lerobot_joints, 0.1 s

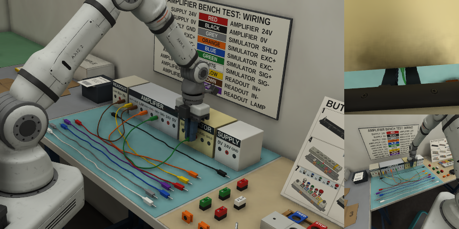R joints 29 41 99 0 41 -2, 544 -273 57, -1 1 -100, -46 -89 0, 11. Torso joints 539. Base. Camera -719 -658 700, 86 31 -40, 35 -94 4
{"j1.pos": 29.5, "j2.pos": 40.7, "j3.pos": 98.9, "j4.pos": 0.2, "j5.pos": 40.9, "j6.pos": -2.0, "grip.pos": 10, "t1.pos": 539.0, "forward.pos": 0.0, "left.pos": 0.0, "turn_left.pos": 0.0}

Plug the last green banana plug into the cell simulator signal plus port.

{"j1.pos": 29.4, "j2.pos": 42.3, "j3.pos": 95.7, "j4.pos": 0.2, "j5.pos": 42.1, "j6.pos": -1.9, "grip.pos": 0, "t1.pos": 539.1, "forward.pos": 0.0, "left.pos": 0.0, "turn_left.pos": 0.0}
